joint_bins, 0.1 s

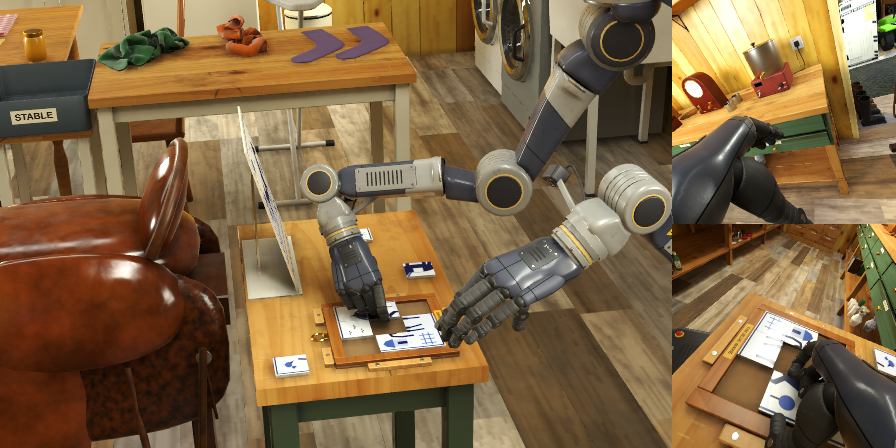R joints 25 38 4 47 29 -109 -91, 446 -301 9, -34 5 -94, 27 96 -5, 30, tips 15 16 108, 16 77 107, 6 45 63, -10 43 56, -22 41 51. L joints 0 15 -1 120 6 -79 15, 512 149 235, 30 -26 -92, -95 -13 -28, 96, tips 15 12 123, 21 -106 124, 4 -106 125, -13 -107 122, -28 -104 102. Torso joints 689. Base. Camera 1104 1203 931, -33 -85 -42, -93 38 -4

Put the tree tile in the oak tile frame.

128 129 128 126 128 128 128 39 128 128 128 128 128 128 128 128 128 128 128 128 128 128 128 128 128 128 128 128 128 128 255 128 128 128 128 128 128 128 128 128 128 128 128 128 128 128 128 128 128 128
